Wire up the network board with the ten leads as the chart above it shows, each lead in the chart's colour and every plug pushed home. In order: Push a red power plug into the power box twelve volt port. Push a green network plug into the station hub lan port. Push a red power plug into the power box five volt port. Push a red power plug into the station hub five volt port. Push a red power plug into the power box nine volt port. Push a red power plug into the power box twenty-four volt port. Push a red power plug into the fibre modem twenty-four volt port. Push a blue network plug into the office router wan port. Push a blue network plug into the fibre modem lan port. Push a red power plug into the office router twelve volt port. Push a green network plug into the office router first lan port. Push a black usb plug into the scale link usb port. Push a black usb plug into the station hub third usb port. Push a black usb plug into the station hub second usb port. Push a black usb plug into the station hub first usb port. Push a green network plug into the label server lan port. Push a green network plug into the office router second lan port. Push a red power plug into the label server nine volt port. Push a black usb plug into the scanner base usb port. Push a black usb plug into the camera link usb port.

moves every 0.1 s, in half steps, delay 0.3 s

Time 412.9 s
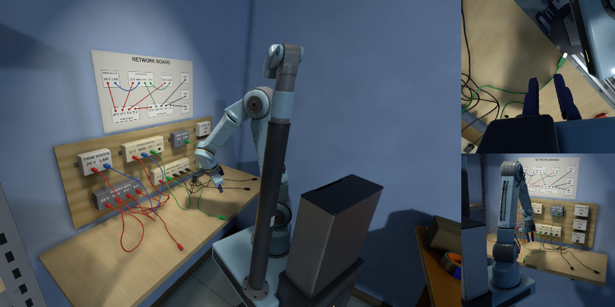C521 R493632464536593511527501404023e520522431

R509554480497534495500
R506540489499520497500
R501524496
R501512498499502502500
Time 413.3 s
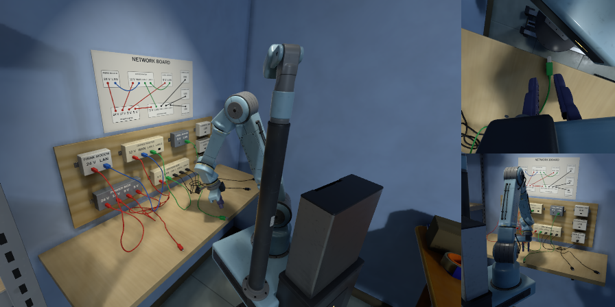C521 R497646457542591496490500401023e506528435

hold
hold
hold
R501504498499502497497
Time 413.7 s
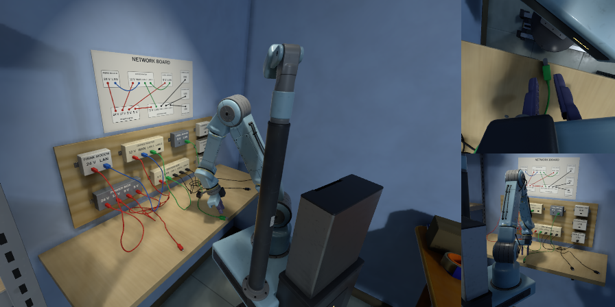C521 R497650456542591494486500401023e503530436

R501508496499504496500
R501518496499506491500
R502526494498508487500
R501532498497506489500
R500532500
